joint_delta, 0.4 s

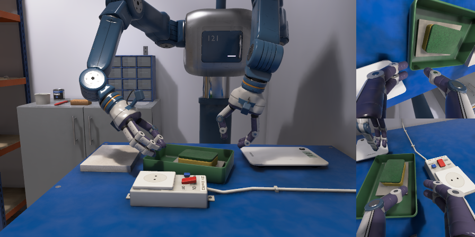R joints 108 18 70 58 -56 -45, 650 -197 84, 20 74 -64, 96 -26 0, 32, tips 0 -25 145, 12 24 147, -12 24 147. L joints 114 -19 65 30 -60 75, 575 6 89, -24 -25 -94, -20 -93 30, 32, tips 0 25 145, 12 -24 147, -12 -24 147. Torso joints 711. Camera 1373 -98 293, -98 -6 -19, -6 100 0

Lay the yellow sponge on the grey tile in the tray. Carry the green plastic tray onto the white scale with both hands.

R431489447529492478501t500500500i500500500m500500500 L434507461484524505501t500500500i500500500m500500500
